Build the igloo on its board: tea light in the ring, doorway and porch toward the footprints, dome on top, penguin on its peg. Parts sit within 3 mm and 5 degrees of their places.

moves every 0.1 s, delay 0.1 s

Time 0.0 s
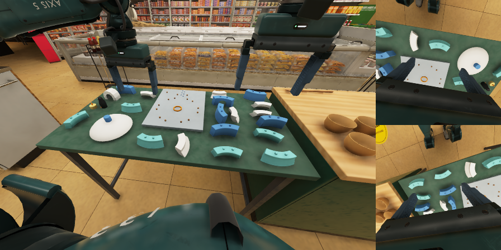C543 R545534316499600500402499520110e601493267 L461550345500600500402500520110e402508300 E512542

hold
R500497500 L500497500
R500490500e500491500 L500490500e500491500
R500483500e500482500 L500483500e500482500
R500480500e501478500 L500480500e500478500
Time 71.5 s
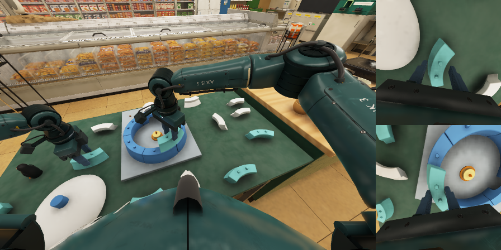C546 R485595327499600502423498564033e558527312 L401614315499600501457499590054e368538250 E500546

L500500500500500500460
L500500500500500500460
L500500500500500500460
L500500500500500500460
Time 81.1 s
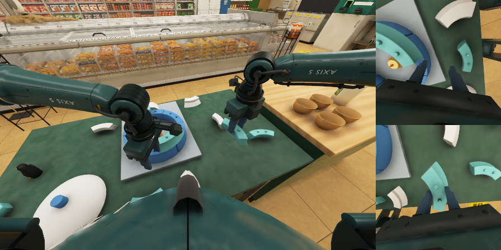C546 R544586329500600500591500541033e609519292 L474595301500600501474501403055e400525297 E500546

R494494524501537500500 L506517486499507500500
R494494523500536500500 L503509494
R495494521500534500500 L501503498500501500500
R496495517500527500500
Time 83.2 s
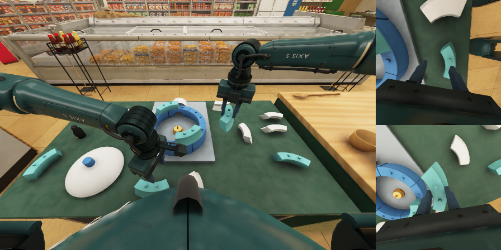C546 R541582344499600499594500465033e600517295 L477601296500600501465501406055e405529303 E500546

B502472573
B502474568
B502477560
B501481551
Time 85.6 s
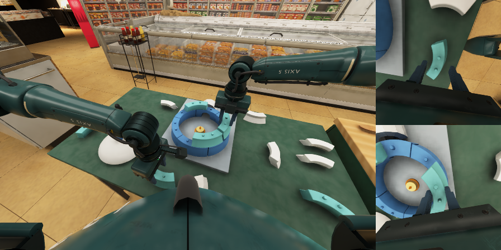C546 R540593343499600501594501466033e600521299 L477607296500600501465501406055e405532301 E500546

R500506500 L500518501
R500504500 L500511501
R500502500 L501505500
L500502499
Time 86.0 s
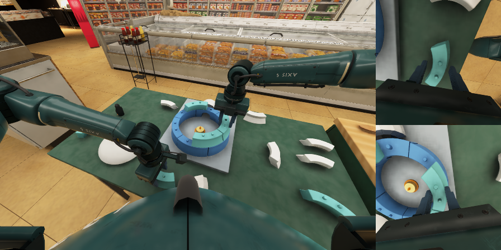C546 R540595343499600501594501466033e600522300 L477614297501600501466501406055e405537302 E500546

hold
hold
L500500500500500500460
L500500500500500500460
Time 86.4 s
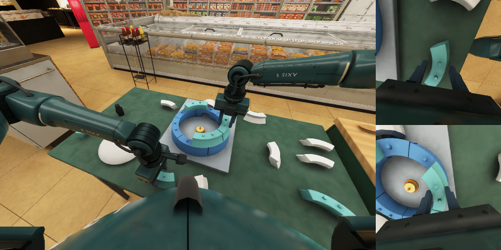C546 R540595343499600500594501466033e599522300 L477614297501600501465501406055e405537302 E500546

L500500500500500500460
L500500500500500500460
L500500500500500500466
hold
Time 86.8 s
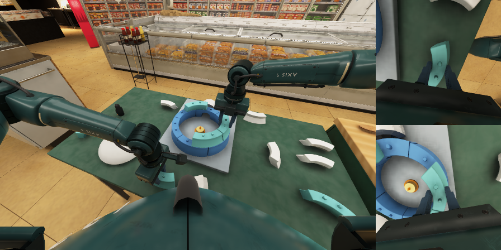C546 R540595343499600500594501466033e599522300 L477614297501600501466501406033e405537302 E500546

hold
hold
R500502500500500500516
hold
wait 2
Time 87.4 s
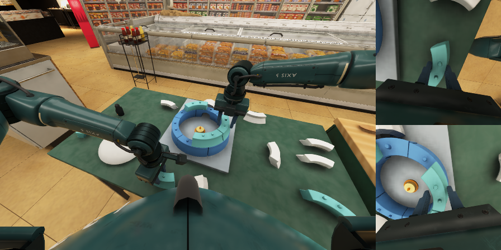C546 R540595343499600500594501466047e599522300 L477614297501600501465501406033e405537302 E500546

hold
R500499500
R500498500 L500498500
R500495500 L500495500
R502488498500499500500 L500487500
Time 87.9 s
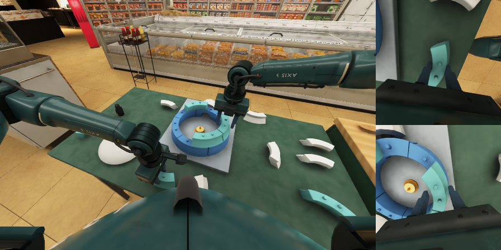C546 R540595343499600500594501466049e599522300 L477614297501600501465501406033e405537302 E500546

R507480494500497500500 L500475500
R516480486500493500500 L501464503500501500500
R526486476500487500500 L503458506500502501500e499472496
R535495468500483500506 L507460514500505501500
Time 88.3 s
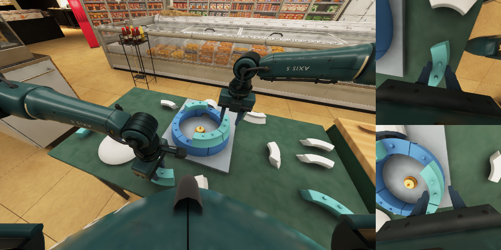C546 R543588340499600501596501471049e604519296 L477604297502600501465501406033e404532301 E500546

R539503464500480500500e539505463 L514467524500510500500
R540507463500480499500e537508460 L518475534500514500500
R541509463499480499500e535513457 L521480542500516500500
R541510463499480500500 L523483544501517500500
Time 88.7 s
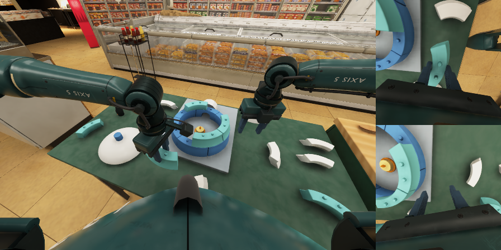C546 R559588325499600501600501498055e620522281 L482589307501600500453501412033e408523302 E500546

R540510463499479500500 L523484545501517500500
R540510462499479499500 L522488543501517500500
R540510463499480499500 L520494540501515500500
R540510463500480500500 L515499531501512500500
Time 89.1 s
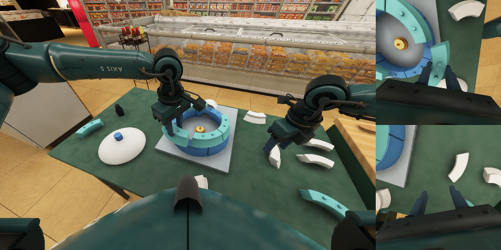C546 R577593309500600501596500529055e633531258 L492583326501600500432501427033e419523307 E500546

R541509463500480500500 L510502520501508500500
R541509462499480499500 L505503510501504500500
R541510462499480499500e491534435
R539509464499480499500e485532440
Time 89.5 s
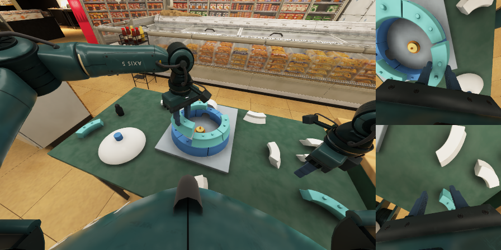C546 R595597293499600501583500556055e636545230 L496583335501600500423501436033e426524309 E500546

R537509467499481499500e482525447
R530507474500485499500e483514459
R520505483499491500500e489507475
R511502491499495500500e494504489
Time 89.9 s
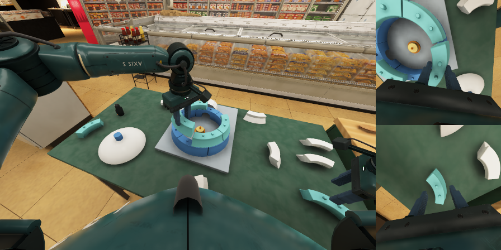C546 R610601279500600501565499576055e629556207 L496583335501600501423501436033e426524309 E500546

hold
hold
R500500500
hold
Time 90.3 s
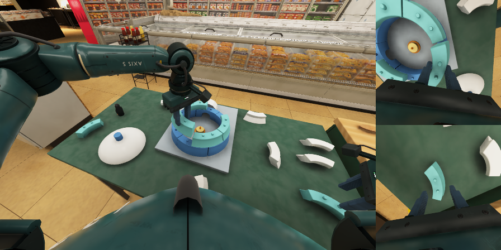C546 R613601277500600500561500579055e628557204 L496583335501600501423501436033e426524309 E500546

hold
L499502500
L498505501
L498512501
R500501500 L499519500
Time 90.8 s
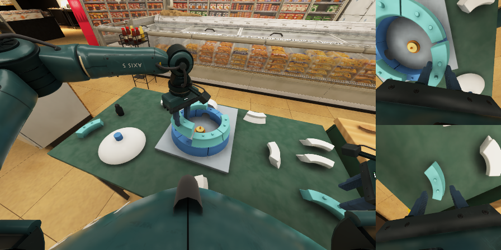C546 R613601277500600500562500579055e628557204 L496584335501600501423501436033e425525309 E500546

R500504500 L501520499
R499509499500501500500 L502516499
R499518497 L502512499
R498524497501501500500 L501510500
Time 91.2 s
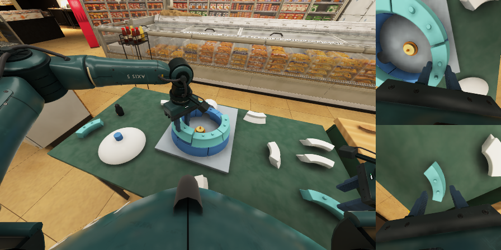C546 R612604276500600500562500578055e627557203 L496592335501600501423501436033e426529310 E500546

R499523498e497501495 L500507500
R499518499e498503498 L500506500
R500511500 L500504500
R500505501 L500502500
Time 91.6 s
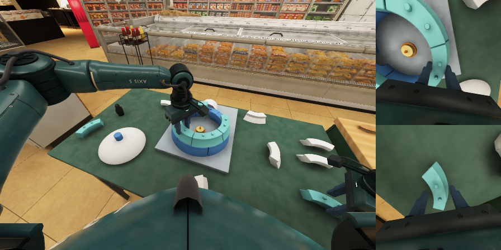C546 R612613275500600501563500578055e627557201 L496595335501600501423501436033e426531310 E500546

L500501500
hold
R500500500500500500460
R500500500500500500460
R500500500500500500460
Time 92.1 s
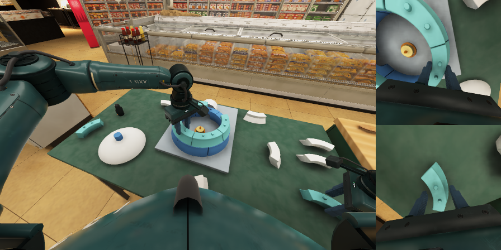C546 R612614276500600501563499578054e627557201 L496595335501600500423501436033e426531310 E500546

R500500500500500500460
R500500500500500500464
hold
hold
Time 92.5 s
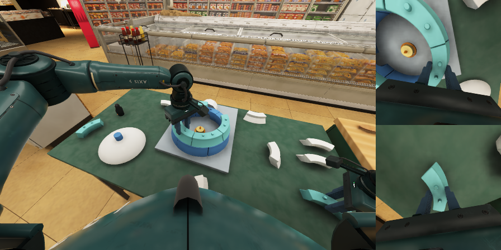C546 R612614276500600501563499578033e627557201 L496595335501600500423501436033e426531310 E500546

hold
L500501500501500500516
hold
hold
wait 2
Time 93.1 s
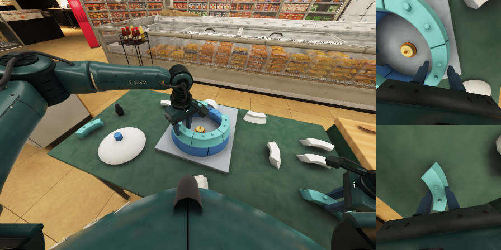C546 R612614276500600501563499578033e627557201 L496596335501600501423501436049e426531310 E500546

hold
R500498500 L500498500
R500495500 L500495500
R500486500 L498489501500499500500
R500472500e500502501 L493481502500497500500e495487497
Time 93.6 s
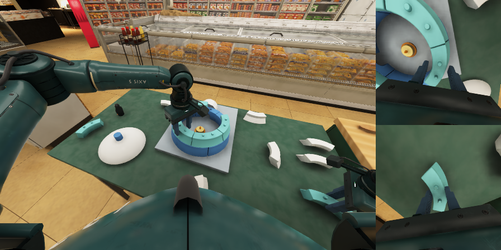C546 R612613276500600501563499578033e627557201 L496595335501600501423501436049e426530310 E500546

R499462502e504494505 L482479504499492500500
R495458506e510484512 L468485506499485500500
R488464515499501499500e516480526 L457494508500480500506
R478475527499502499500e520482541 L450502510500478500500
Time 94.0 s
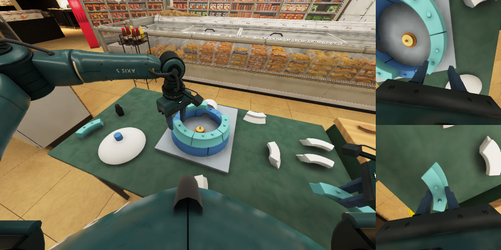C546 R611598277500600501563499578033e628554204 L488587337501600501432501427049e419526308 E500546

R471484537500502500500e519481555 L448505511500476500500
R468489541500502501500 L447507510500475500500
R467492543500503501500 L447507510500476500500
R466493542500503500500 L447508510499476500500
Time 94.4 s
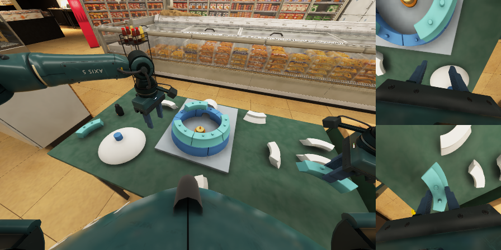C546 R600590291500600500565500576033e636545226 L466589341501600501461502408055e403527300 E500546

R466492542501503500500 L447508511499476501500
R466492543 L447508510500476501500
R466492543501502500500e485477557 L448507510500476500500e479503481
R466492543500503500500e480478555 L448507511500476500500e482502482
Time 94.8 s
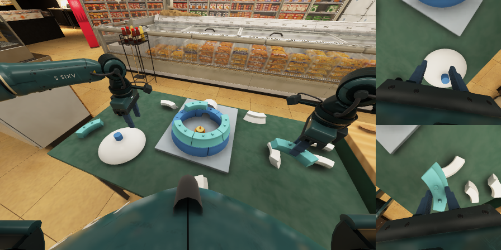C546 R585586309500600500568500573033e635535253 L443592345500600501497501400055e391530291 E500546

R467492543500503500500e476481551 L447507511500476500500
R466492543501503501500e473485547 L447507510500476501500
R466492543e470488544 L447507510500476501500
R467493543501502500500e466489542 L448507510500476500500
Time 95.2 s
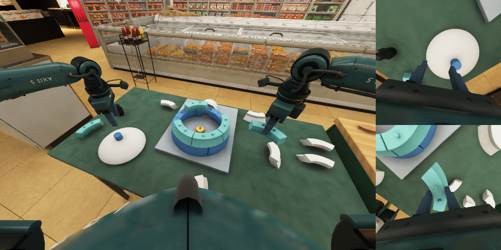C546 R570583328500600500571500570033e624527276 L420595349500600500533500405055e385532284 E500546

R467495543500503500500 L447508511500475500500
R466497543500503500500 L447507511500475501500
R466499544501502500500 L449507510501477501500
R467500544501502500500 L453507509501479500500
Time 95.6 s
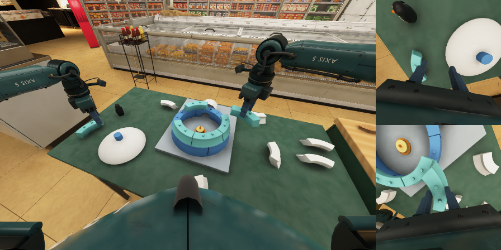C546 R555580346500600499574500567033e608523294 L397598354500600500565500424055e382534281 E500546

R468501542501503500500 L463505508500483500500
R470503539 L477503505500489501500
R477504531501502500500 L489502503501494501500
R487504519 L496501501
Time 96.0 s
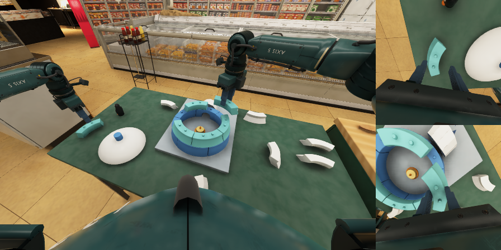C546 R540581364500600499576500565033e588525306 L381601356500600500582500443055e383536282 E500546

R495503509 L499500500
hold
R501500501
hold
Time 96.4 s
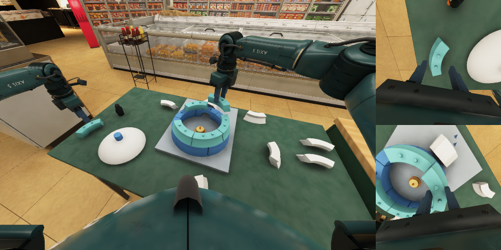C546 R536582369500600500577500564033e581526309 L380601357500600501583501444055e383536282 E500546

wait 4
R500502500
R501506500
R501513500
R500518500
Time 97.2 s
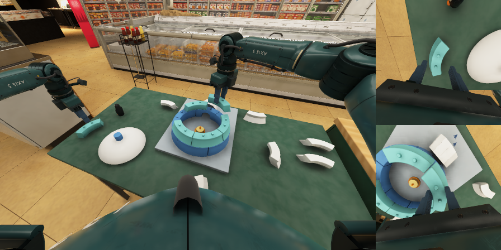C546 R537584369500600500577500564033e582527309 L380601357500600501583501444055e383536282 E500546

R498519499 L500504500
R497516498 L499510500499500500500
R498512498 L498519501
R499508499 L498525501
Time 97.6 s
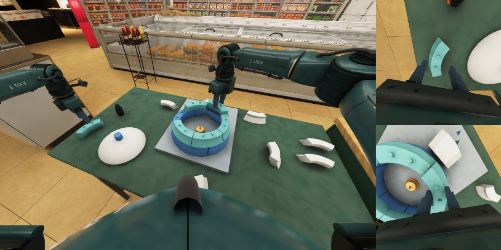C546 R536591369500600500577500564033e582530309 L380603357500600500583500444055e383537283 E500546

R500507499 L499524500500500499500
R500506500 L499518500
R500504500 L500510500
R499502500 L500505500
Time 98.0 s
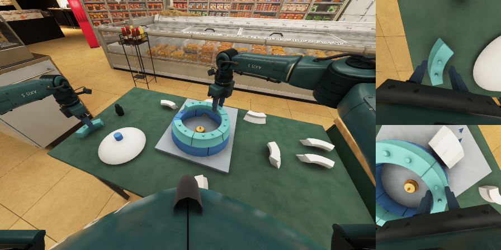C546 R536595369500600500577500564033e582532309 L379613357501600500583499444055e384541284 E500546

L500502500
R500501500
hold
L500500500500500500460
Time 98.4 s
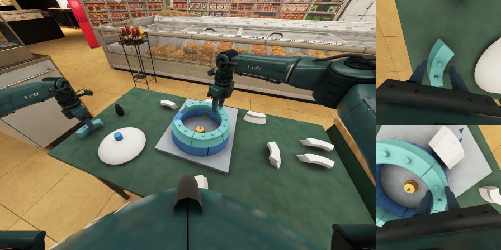C546 R536595369500600501577500564033e582532310 L379614357501600500583500444055e384542284 E500546

L500500500500500500460
L500500500500500500460
L500500500500500500460
hold
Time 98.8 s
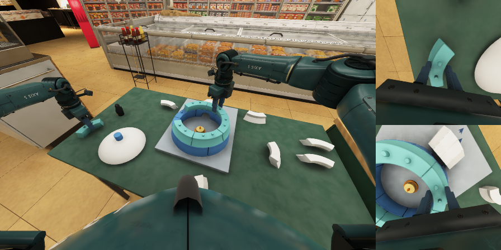C546 R536595369500600501577500564033e582532310 L379614357501600500583500444034e384542284 E500546

hold
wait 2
R500501500499500500516
hold
hold
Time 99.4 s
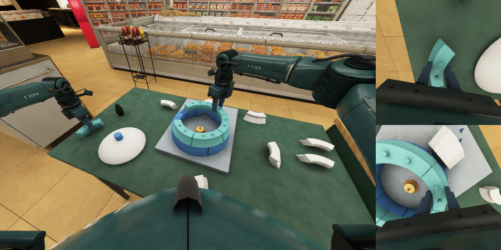C546 R536595369500600500577500564037e582532310 L379614357501600500583500444033e384542284 E500546

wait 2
R500500500
R500498500 L500498501
R500496500 L500495501
R502489499 L500485500
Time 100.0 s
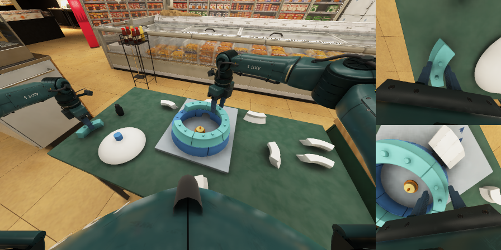C546 R536595369500600500577500564049e582532310 L379614357501600500583500444033e384542284 E500546

R507481498500499500500 L500471500
R517480494500498500500 L503460500e498481497
R531486490500496500500 L509456500
R542494487500495500506e536493483 L522464500499499500500
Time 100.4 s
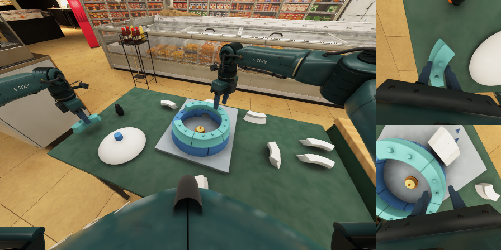C546 R539588367500600500576500565049e586529308 L380603357501600500583500444033e384537283 E500546

R548501485500495500500e539497480 L537476501499497500500
R549506484500494500500e539501477 L548487502500497500500
R551508484500494500500e537502475 L553491502500497500500
R551507483499494500500e534504474 L556493502500497500500
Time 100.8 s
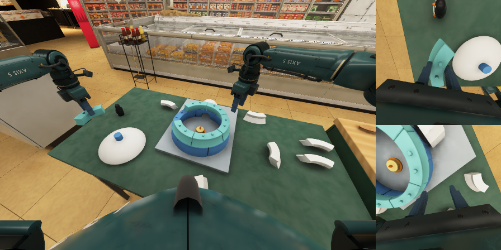C546 R559588361500600501571500571055e602528299 L394592358500600500585500447033e384531284 E500546

R550507483499494500500 L556493502500496500500
R550508484500494500500 L556494502500496500500
R550508484500494500500 L556494502500497500500
R550508483499494500500 L556494502500497500500
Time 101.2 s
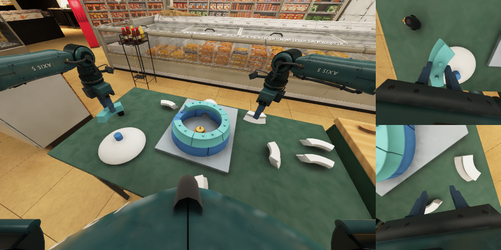C546 R581591354499600501564500577055e616530288 L418588359500600500587500451033e390529290 E500546

R550507483499494499500 L555494502500497499500
R551507484500494499500 L556494502500496499500e527493519
R550508484500494500500 L556493501500496500500e530490518
R551508483500494500500 L556493502500497500500
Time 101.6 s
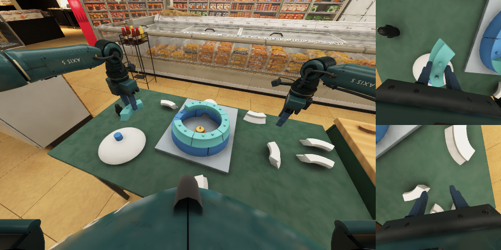C546 R603594347500600500556500583055e625533276 L442586360500600500590500456033e401527298 E500546

R551507483500494500500 L556493502500497500500
R550507484500494500500 L555493502500496500500
R550508484500494500500 L555494502501496500500
R548507485500494500500 L554496502501497500500
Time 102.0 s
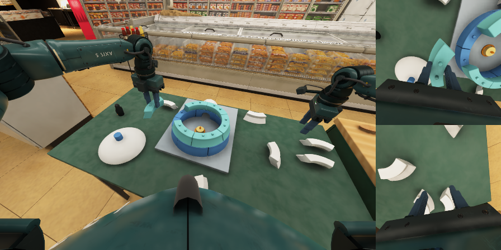C546 R625598340499600501549500587055e631536265 L467583361500600500592500461033e416524306 E500546

R544507486500494500500 L550498502500498500500
R535506489500496499500e502500493 L539500502500498500500
R523503493500498499500e501498496 L525502501
R511501496 L512502500501499499500
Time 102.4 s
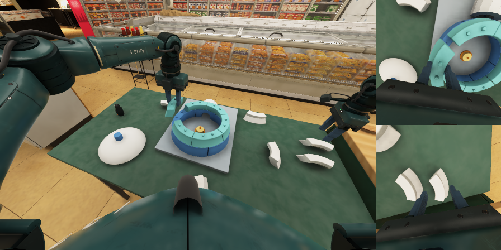C546 R643601334499600501542500591055e633537260 L488582362499600500594500465033e433524311 E500546

R503500498500499500500
R500500500 L500500500
hold
hold
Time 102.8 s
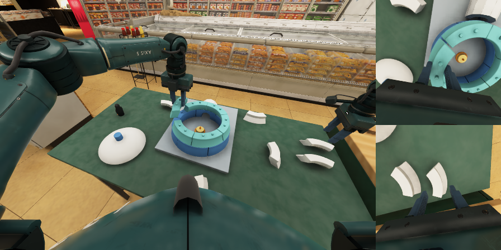C546 R646601333500600501540499592055e633537259 L491583362500600501594500465033e436525311 E500546

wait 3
L500502501
L499506501
L499514501
L500519500
